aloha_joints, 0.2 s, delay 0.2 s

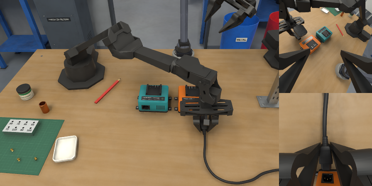R joints 51 57 35 1 85 -122, 429 -3 26, 2 6 -100, -12 -99 -6, 20. L joints 73 -13 107 -2 43 -160, 186 61 263, 21 -65 -73, -84 -51 21, 66. Camera 897 -180 617, -74 -3 -67, 2 100 -7
[1.281, -0.230, 1.872, -0.030, 0.747, -2.791, 1.00, 0.894, 1.001, 0.605, 0.024, 1.481, -2.124, 0.31]

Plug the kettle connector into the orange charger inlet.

[1.281, -0.230, 1.872, -0.030, 0.747, -2.791, 1.00, 0.912, 1.025, 0.585, 0.021, 1.485, -2.112, 0.15]
